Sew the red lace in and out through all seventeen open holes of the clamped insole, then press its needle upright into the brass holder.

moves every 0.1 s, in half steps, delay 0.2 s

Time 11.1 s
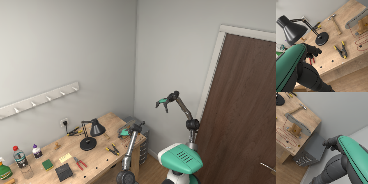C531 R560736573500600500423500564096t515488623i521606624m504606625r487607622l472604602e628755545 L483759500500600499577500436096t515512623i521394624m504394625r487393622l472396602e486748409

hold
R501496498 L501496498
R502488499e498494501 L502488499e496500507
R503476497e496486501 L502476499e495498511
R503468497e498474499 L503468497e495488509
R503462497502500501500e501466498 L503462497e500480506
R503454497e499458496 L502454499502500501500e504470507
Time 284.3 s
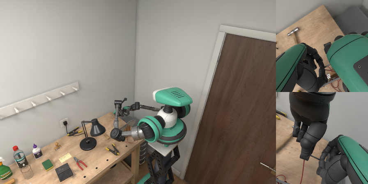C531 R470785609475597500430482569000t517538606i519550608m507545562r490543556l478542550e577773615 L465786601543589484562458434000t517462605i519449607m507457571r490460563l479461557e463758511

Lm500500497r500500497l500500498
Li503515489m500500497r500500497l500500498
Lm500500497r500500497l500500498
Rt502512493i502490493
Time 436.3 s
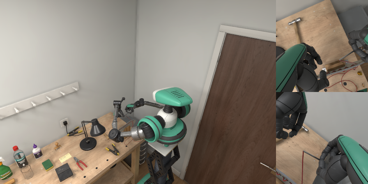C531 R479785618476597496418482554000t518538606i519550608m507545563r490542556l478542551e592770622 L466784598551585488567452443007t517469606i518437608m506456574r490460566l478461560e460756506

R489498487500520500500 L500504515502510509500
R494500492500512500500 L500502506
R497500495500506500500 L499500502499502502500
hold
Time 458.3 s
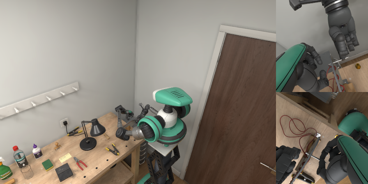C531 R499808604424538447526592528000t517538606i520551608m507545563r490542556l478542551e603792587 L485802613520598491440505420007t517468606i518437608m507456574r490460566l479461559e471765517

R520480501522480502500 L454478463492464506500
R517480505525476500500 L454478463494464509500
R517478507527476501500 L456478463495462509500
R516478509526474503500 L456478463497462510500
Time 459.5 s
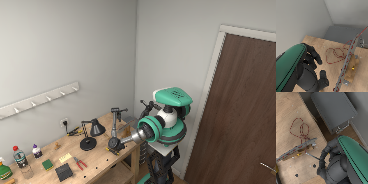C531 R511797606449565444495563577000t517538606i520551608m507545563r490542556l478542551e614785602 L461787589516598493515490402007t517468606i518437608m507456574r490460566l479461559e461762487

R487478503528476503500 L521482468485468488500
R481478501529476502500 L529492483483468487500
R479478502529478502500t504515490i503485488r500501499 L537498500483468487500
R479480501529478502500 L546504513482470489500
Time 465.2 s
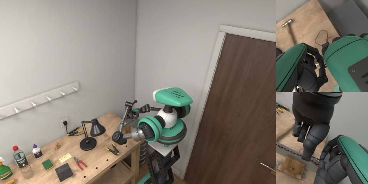C531 R494785600475597499430483569000t517536606i519553608m507545563r490543556l478542551e596775618 L489786592541589482565457437000t518462606i522449608m507456569r490459562l478460555e467765508

Rt500495500m500498507r500499505l500499503
Rt501500500m500500506r500499503l501498503
Rt501503500m500500505r500501505l501498503 Lt502489494i503510493m500500499r499500499
Rt500503500
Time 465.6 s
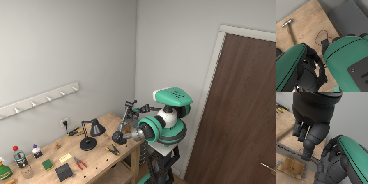C531 R494785600475597499430483569010t517528607i518562608m507543569r490540559l478540555e596775618 L489786592541589482565457437000t517462606i519448608m507456568r490459560l478460555e467765508

Rl500500502 Lt502488493i503512492m500500498r500500498l500500499
Rr500500502l500500502
R503498503
R510494509r500499501l500500501 Lt502486492i503513491m499500499r500499499l501499499
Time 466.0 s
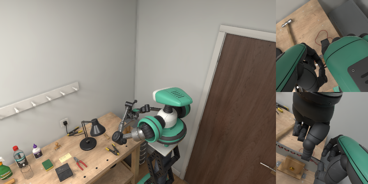C531 R494785600475597499430483569007t517531607i518563608m507543574r490541564l479539558e596775618 L489786592541589482565457437000t517462606i519449608m507456566r490459559l478460554e467765508

R521492516r500499501 L500494500502500501500
R530490527501496498500 L499480498505500495500t502485491i503514490m500499499l500499499
R531490537501490498500 L499460498509500490500e489490489
R524490542499480498500 L499436496515498481500t503484490i504515489m500500499r500500499l500500499e478476482
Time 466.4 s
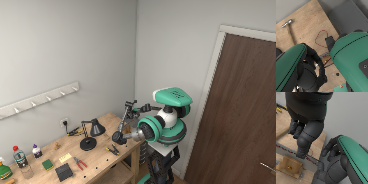C531 R498784604476597500429483569006t517532607i518563608m507543574r490540566l479539559e601773619 L489784592542589483565458437000t517461606i519448608m506456565r490458558l479459553e466764508

R516492542499472498500 L500414494521498477500i504516488m500500499e477476477
R507496541499466496500 L500400492524500473500
R500500539499464496500 L504392493524500473500t503483489m500500499r499499499l500500499
R494504538497462495500 L508388494526500474500
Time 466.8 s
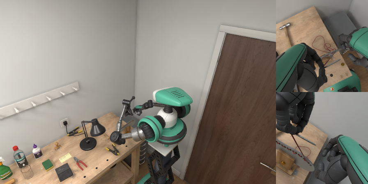C531 R502783612479598495417485554006t517532607i518563608m507543574r490540566l479539559e611766625 L490768592555583496559457431000t517461606i519449608m507455564r490458557l478459552e463760504

R490506537496462493500 L510388494526502474500
R486510538496462493500 L510388492526504474500
R482512535495462495500 L506388491525502476500
R481516532495462495500 L503388490525500478500
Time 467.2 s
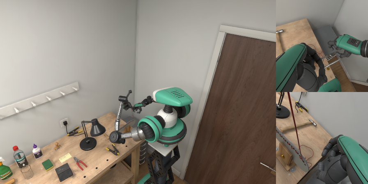C531 R500784618485598489406490533006t517532607i518563608m507543574r490540566l479539559e613761627 L492747591568573508552460424000t517461606i519449608m507455563r489457556l478459551e462759504

R480516530495462495500 L497388489525500478500
R480516530497462497500 L493390488527500478500
R480516530498462499500 L491390487527498478500
R479520523498460501500 L492390485526498480500
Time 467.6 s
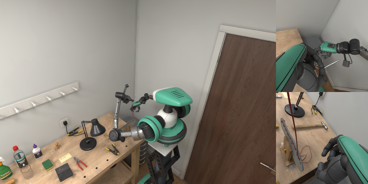C531 R497787625493598482400494507006t517532607i518563608m507543574r490540566l479539559e608759630 L492724589578559520546467418000t517461606i519449608m507455563r489457556l478459551e461756508

R479524517499460502500 L490388483526498480500
R478526513501462502500 L490390483526498480500
R477528510501462504500 L488390482526498480500
R475528508501462504500 L487390480526498480500
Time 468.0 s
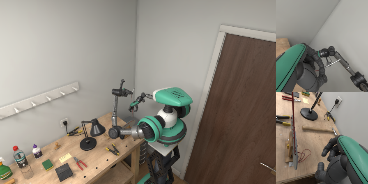C531 R492791630498598480402494479006t517532607i518563608m507543574r490540566l479539559e598760630 L490700587585543531543477413000t517461606i519449608m507455563r489457556l478459551e460751511

R475530508501460504500 L485390479526500480500
R477530508503462503500 L482392481526498482500
R477528508503464503500 L478394482526496482500
R482522505502470501500 L477394479526494482500e499462520
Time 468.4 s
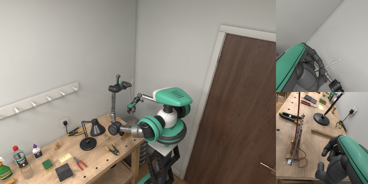C531 R487798631501598480412491453006t517532607i518563608m507543574r490540566l479539559e587760628 L488677583589525538541487410000t517461606i519449608m507455563r489457556l478459551e458744516

R487514503500476500500 L475394477526494482500e501462521
R493508502500486500500 L478394473525496484500
R496504501502494501500 L481392470525496484500
L484394469527496485500
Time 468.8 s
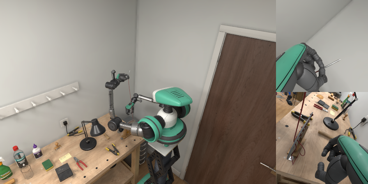C531 R484802632504598481424491436006t517532607i518563608m507543574r490540566l479539559e575758626 L482654579590506544544498410000t517461606i519449608m507455563r489457556l478459551e458736520

L484396467527496485500
L483396462525496484500
L486396461525498484500
L486396461525498484500
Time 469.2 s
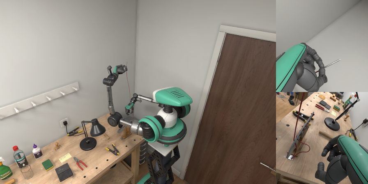C531 R483802633504598481424491435006t517532607i518563608m507543574r490540566l479539559e573757626 L479631572588489545546510412000t517461606i519449608m507455563r489457556l478459551e458726522

L486398459526500482500
L489398458526500482500
L490400454526500482500
L492400452526500482500
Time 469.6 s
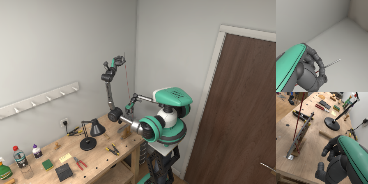C531 R483802633504598482424491435006t517532607i518563608m507543574r490540566l479539559e573757626 L475609564586471542548520415000t517461606i519449608m507455563r489457556l478459551e458714523

L493404450525498484500
L497410449523498485500
L499420450521498485500
L501432457518498488500
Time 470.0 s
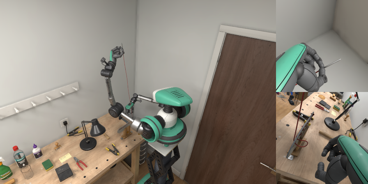C531 R483802633504598481424491435006t517532607i518563608m507543574r490540566l479539559e573757626 L473588554582455536552529419000t517461606i519449608m507455563r489457556l478459551e461703523

L501446465513498491500
L501462473510500492500
L501476482
L502488492503500497500
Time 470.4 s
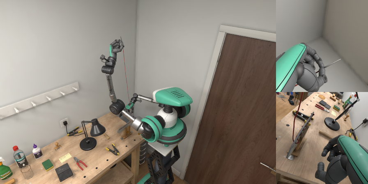C531 R483802633504598481424491435006t517532607i518563608m507543574r490540566l479539559e573757626 L473575545578445531554534423000t517461606i519449608m507455563r489457556l478459551e463694521

L501494496
hold
hold
hold
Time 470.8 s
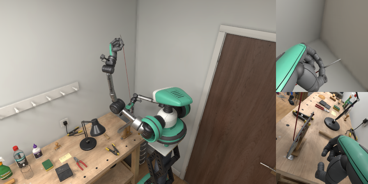C531 R483802633504598481424491435006t517532607i518563608m507543574r490540566l479539559e573757626 L473572544577443530555534424000t517461606i519449608m507455563r489457556l478459551e464692521

hold
hold
hold
hold
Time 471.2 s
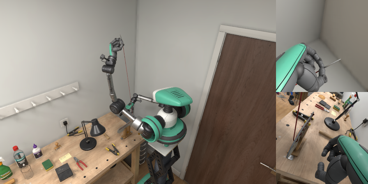C531 R483802633504598481424491435006t517532607i518563608m507543574r490540566l479539559e573757626 L473572543577443530555534424000t517461606i519449608m507455563r489457556l478459551e464692521

hold
hold
hold
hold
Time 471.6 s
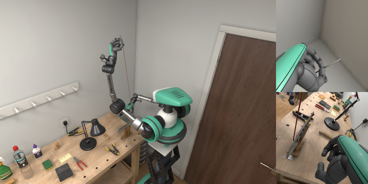C531 R483802633504598481424491435006t517532607i518563608m507543574r490540566l479539559e573757626 L473572544577443530555534424000t517461606i519449608m507455563r489457556l478459551e464692521

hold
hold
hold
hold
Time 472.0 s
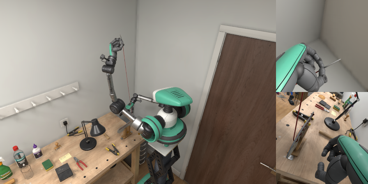C531 R483802633504598481424491435006t517532607i518563608m507543574r490540566l479539559e573757626 L473572544577443530555534424000t517461606i519449608m507455563r489457556l478459551e464692521

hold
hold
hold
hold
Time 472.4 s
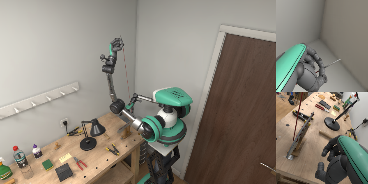C531 R483802633504598481424491435006t517532607i518563608m507543574r490540566l479539559e573757626 L473572544577443530555534424000t517461606i519449608m507455563r489457556l478459551e464692521

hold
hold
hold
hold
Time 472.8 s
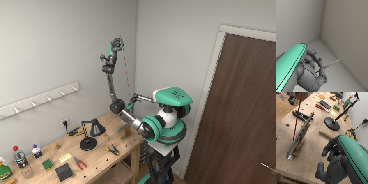C531 R483802633504598481424491435006t517532607i518563608m507543574r490540566l479539559e573757626 L473572544577443530555534424000t517461606i519449608m507455563r489457556l478459551e464692521

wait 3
L500508506499500502500
L500520515497500503500
L498540529490500508500
L498558539485502510500
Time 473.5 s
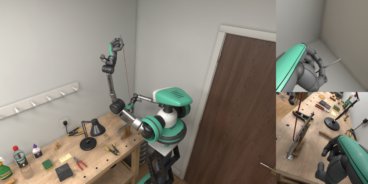C531 R483802633504598482424491435006t517532607i518563608m507543574r490540566l479539559e573757626 L473573544577444530555535424000t517461606i519449608m507455563r489457556l478459551e463694521

L500576548482502512500
L502586552480502513500
L506592553477502517500
L507596550475502516500
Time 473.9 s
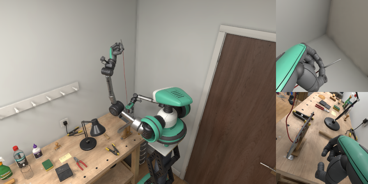C531 R483802633504598482424491435006t517532607i518563608m507543574r490540566l479539559e573757626 L473584551580451534552531421000t517461606i519449608m507455563r489457556l478459551e462700523

L511598544474500514500
L514598541473500509500
L514600539472498505500
L514600539471498500500
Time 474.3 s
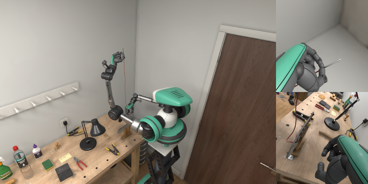C531 R483802633504598481424491435006t517532607i518563608m507543574r490540566l479539559e573757626 L475608563585467542549520415000t517461606i519449608m507455563r489457556l478459551e459715523

L515602537468498497500
L517602536466498497500
L518602532464498496500e498550485
L519602530462496496500e499542487
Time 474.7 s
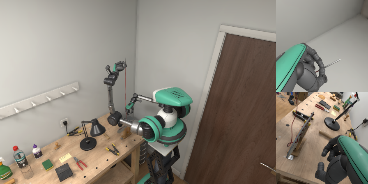C531 R483802633504598481424491435006t517532607i518563608m507543574r490540566l479539559e573757626 L478629572584476549551500414000t517461606i519449608m507455563r489457556l478459551e457728521

L519598528461496498500e498538483
L520598524461496498500
L523592521459496497500
L522594518459494499500
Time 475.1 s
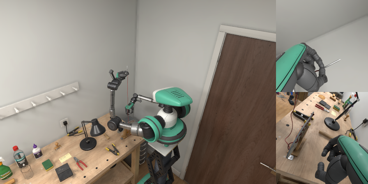C531 R483803633504598481424491435006t517532607i518563608m507543574r490540566l479539559e573757626 L482648577582486556552479417000t517461606i519448608m507455563r489457556l478459551e457735518

L521592516459494499500
L521592514461494500500
L519594513461494498500
L519596513459494497500
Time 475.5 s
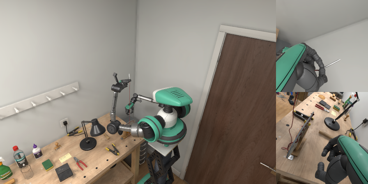C531 R483802633504598481424491435006t517532607i518563608m507543574r490540566l479539559e573757626 L487671582579503561555453431000t517461606i519448608m507455563r489457556l478459551e456741512

L517596513459494497500e490506466
L518600511461492498500e491506464
L517602507461492498500e490504460
L520604503464494496500e493506459
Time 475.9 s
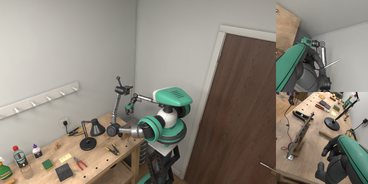C531 R483802633504598481424491435006t517532607i518563608m507543574r490540566l479539559e573757626 L490692585576518562557435449000t518461606i519448608m507455563r489457556l478459551e455744506

L522606504466494495500e497514464
L524608502469492494500e506530477
L524608502471492492500e511536482
L524608502473494491500
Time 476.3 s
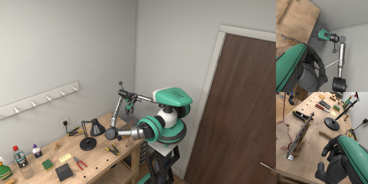C531 R483802633504598482424491435006t517532607i518563608m507543574r490540566l479539559e573757626 L494712586574530560557424468000t518461606i519448608m507455563r489457556l478459551e454745500

L522608504475496491500
L522608504477496492500
L522608504480494490500
R501500498 L524608504482492489500
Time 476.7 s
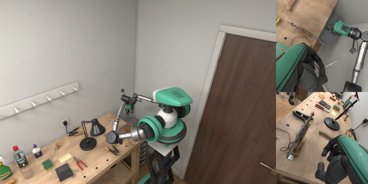C531 R483802633504598481424491435006t517532607i518563608m507543574r490540566l479539559e573757626 L499735586574536557552416486000t518461606i519448608m507455563r489457556l478459551e457753496

R504504493500498500500 L525608507487488488500
R508508488 L526608511491484489500e537552479
R511514476500496500500 L526608517492478490500e541556480
R513518466498494499500 L528606520494474490500e542550482
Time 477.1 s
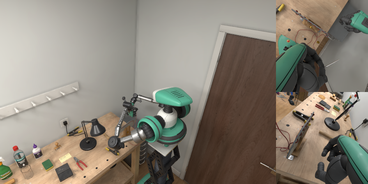C531 R484803632504598482425491435006t517532607i518563608m507543574r490540566l479539559e573758626 L504757587574538556546411499000t518461606i519448608m507455563r489457556l478459551e462762491

R517522461498492499500 L529604522494472490500
R520524458500492500500 L527604522492472490500
R519522460500492500500 L527604524492472492500
R519516462500494500500 L525598523491474494500
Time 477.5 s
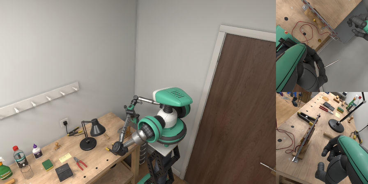C531 R486806626505598481427491432006t517532607i518563608m507543574r490540566l479539559e577761625 L509780592566535566538408511000t518461606i519448608m507455563r489457556l478459551e470773487

R518510472e522506502 L520586520491478494500
R516506479500498500500 L510574517493484496500
R509502488 L503556513494490498500
L495540509496494499500
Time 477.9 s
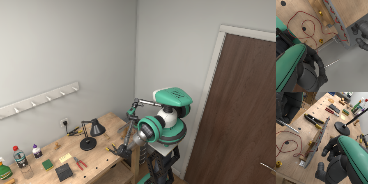C531 R490810618506598482430491429006t517532607i518563608m507543574r490540566l479539559e582764624 L514800597556535575529407522000t518461606i519448608m507455563r489457556l478459551e479780486

R501500498 L496522507
L495512503
L498504501
hold
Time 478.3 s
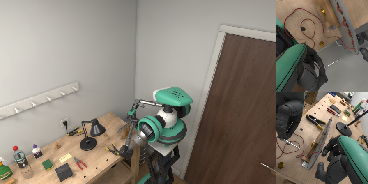C531 R491810617506598482430491429006t517532607i518563608m507543574r490540566l479539559e584765624 L514809599552537577527407526000t518461606i519448608m507455563r489457556l478459551e482782487

hold
R500498500
hold
hold
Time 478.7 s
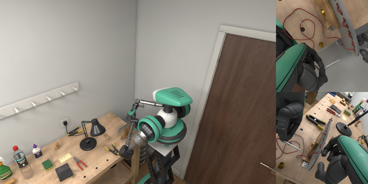C531 R492810617506598482430491429006t517532607i518563608m507543574r490540566l479539559e584765624 L513810599552537577527407526000t518461606i519448608m507455563r489457556l478459551e482782487

hold
R500498500
hold
hold
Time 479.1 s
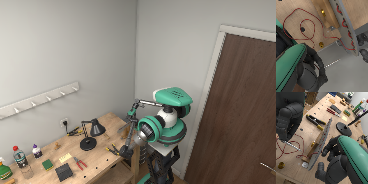C531 R491810617506598482430491429006t517532607i518563608m507543574r490540566l479539559e584765624 L513810599552537577527407526000t518461606i519448608m507455563r489457556l478459551e482782487

hold
L498500501
L494500507502500501500
L486498513501498502500
R500502500 L481498518503498503500t501483489
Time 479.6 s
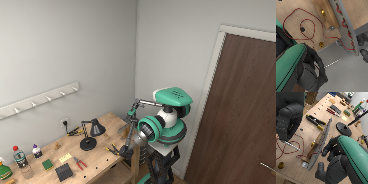C531 R491810617506598482430491429006t517532607i518563608m507543574r490540566l479539559e583764624 L513810600552537577527407526000t518461606i519448608m507455563r489457556l478459551e482782487

L478498519503498503500e491496512
L480500520e490496514
L483500516e494496513
L486498515500498500500
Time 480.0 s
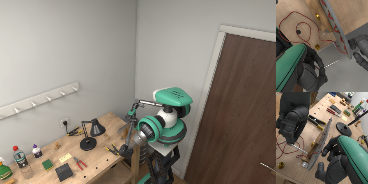C531 R491810617506598482430491429006t517532607i518563608m507543574r490540566l479539559e583765624 L510810603551536578528407525000t518461606i519448608m507455563r489457556l478459551e481782489

L486498515
R501500498 L484500514
L483500516
L480500520
